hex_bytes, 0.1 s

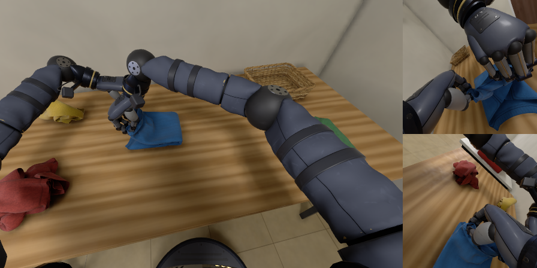R -225 399 351, 9 100 2, -98 9 -20, 0, tips 15 50 119, 17 60 126, 3 57 125, -13 53 122, -28 54 109. L -252 400 478, 28 96 6, -93 29 -22, 0, tips 18 -50 119, 18 -63 126, 4 -54 124, -12 -52 122, -27 -54 109. Base. Head 0 50. Camera 498, 0 77 64, 100 0 0

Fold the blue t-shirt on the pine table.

80183F882812806800FFF80080080080080080080080080080080080080080080080385586F81D80F809FFF800800800800800800800800800800800800800800800800800800800800
